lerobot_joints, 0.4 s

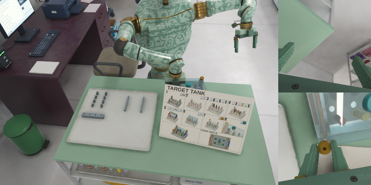R joints 112 25 -110 93 128 -90 107, 511 -108 125, 1 0 -100, 28 96 0, 24. L joints 131 85 -106 127 119 -102 74, 428 378 232, 38 0 -92, 0 100 0, 110. Torso joints 307. Base. Camera 1312 -477 1056, -67 13 -73, 28 96 -8
{"right_j1.pos": 112.4, "right_j2.pos": 25.0, "right_j3.pos": -109.8, "right_j4.pos": 93.0, "right_j5.pos": 128.4, "right_j6.pos": -90.1, "right_j7.pos": 107.1, "right_grip.pos": 22, "left_j1.pos": 131.2, "left_j2.pos": 85.0, "left_j3.pos": -105.8, "left_j4.pos": 127.3, "left_j5.pos": 119.3, "left_j6.pos": -102.4, "left_j7.pos": 74.3, "left_grip.pos": 100, "t1.pos": 307.0, "forward.pos": 0.0, "left.pos": 0.0, "turn_left.pos": 0.0}

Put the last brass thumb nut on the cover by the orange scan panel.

{"right_j1.pos": 111.8, "right_j2.pos": 25.0, "right_j3.pos": -110.0, "right_j4.pos": 93.2, "right_j5.pos": 127.4, "right_j6.pos": -89.3, "right_j7.pos": 107.2, "right_grip.pos": 0, "left_j1.pos": 131.2, "left_j2.pos": 85.0, "left_j3.pos": -105.7, "left_j4.pos": 127.3, "left_j5.pos": 119.3, "left_j6.pos": -102.4, "left_j7.pos": 74.4, "left_grip.pos": 100, "t1.pos": 307.0, "forward.pos": -0.1, "left.pos": 0.0, "turn_left.pos": 0.0}
